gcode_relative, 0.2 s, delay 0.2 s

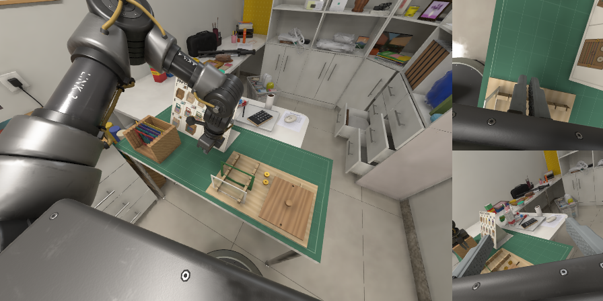R 413 -439 383, 83 55 -7, 54 -83 -15, 110. L 482 222 178, 7 31 -95, 98 -19 1, 6. Base. Head 18 49. Camera 124 23 643, 62 20 -76, 31 -95 0

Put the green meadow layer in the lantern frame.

T2 G91 G1 X-5.0 Y-40.6 Z-10.8 A0.0 B0.0 C0.0 S7.8
